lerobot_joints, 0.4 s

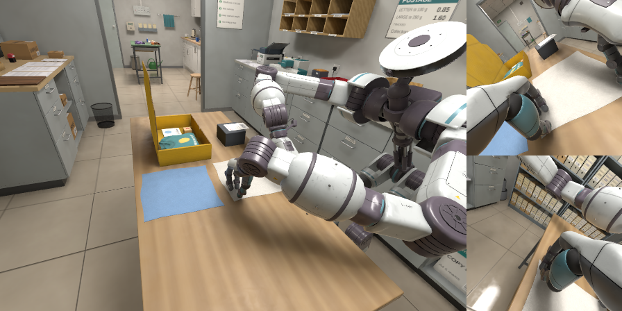R joints 131 43 -98 114 107 -49 -27, 633 6 19, 0 2 -100, 0 100 2, 0, tips 22 57 147, 29 69 152, 7 69 150. L joints 110 28 -66 77 101 -74 -46, 837 0 22, 1 -5 -100, -1 100 -5, 21, tips 22 -39 152, 30 -80 155, 6 -80 154. Torso joints 289. Base. Camera 1122 535 525, -37 -77 -52, -92 39 7
{"right_j1.pos": 131.0, "right_j2.pos": 43.3, "right_j3.pos": -98.5, "right_j4.pos": 113.7, "right_j5.pos": 107.5, "right_j6.pos": -48.8, "right_j7.pos": -26.6, "right_grip.pos": 0, "right_thumb_x.pos": 22.3, "right_thumb_y.pos": 57.1, "right_thumb_z.pos": 146.9, "right_index_x.pos": 29.5, "right_index_y.pos": 69.3, "right_index_z.pos": 151.7, "right_middle_x.pos": 6.6, "right_middle_y.pos": 69.4, "right_middle_z.pos": 150.0, "left_j1.pos": 110.2, "left_j2.pos": 27.9, "left_j3.pos": -66.1, "left_j4.pos": 77.4, "left_j5.pos": 100.5, "left_j6.pos": -73.8, "left_j7.pos": -46.0, "left_grip.pos": 18, "left_thumb_x.pos": 21.6, "left_thumb_y.pos": -38.8, "left_thumb_z.pos": 152.5, "left_index_x.pos": 29.7, "left_index_y.pos": -80.0, "left_index_z.pos": 154.5, "left_middle_x.pos": 5.6, "left_middle_y.pos": -80.2, "left_middle_z.pos": 154.0, "t1.pos": 288.7, "forward.pos": 0.0, "left.pos": 0.0, "turn_left.pos": 0.0}

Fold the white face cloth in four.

{"right_j1.pos": 130.9, "right_j2.pos": 43.6, "right_j3.pos": -98.3, "right_j4.pos": 113.7, "right_j5.pos": 107.6, "right_j6.pos": -49.0, "right_j7.pos": -26.9, "right_grip.pos": 4, "right_thumb_x.pos": 21.1, "right_thumb_y.pos": 47.1, "right_thumb_z.pos": 153.3, "right_index_x.pos": 30.1, "right_index_y.pos": 71.3, "right_index_z.pos": 154.7, "right_middle_x.pos": 5.8, "right_middle_y.pos": 71.0, "right_middle_z.pos": 154.4, "left_j1.pos": 110.3, "left_j2.pos": 27.4, "left_j3.pos": -66.2, "left_j4.pos": 76.9, "left_j5.pos": 100.5, "left_j6.pos": -74.1, "left_j7.pos": -45.8, "left_grip.pos": 6, "left_thumb_x.pos": 21.5, "left_thumb_y.pos": -44.1, "left_thumb_z.pos": 153.4, "left_index_x.pos": 29.7, "left_index_y.pos": -71.3, "left_index_z.pos": 155.0, "left_middle_x.pos": 5.6, "left_middle_y.pos": -71.0, "left_middle_z.pos": 154.8, "t1.pos": 288.7, "forward.pos": 0.0, "left.pos": -0.2, "turn_left.pos": 0.0}
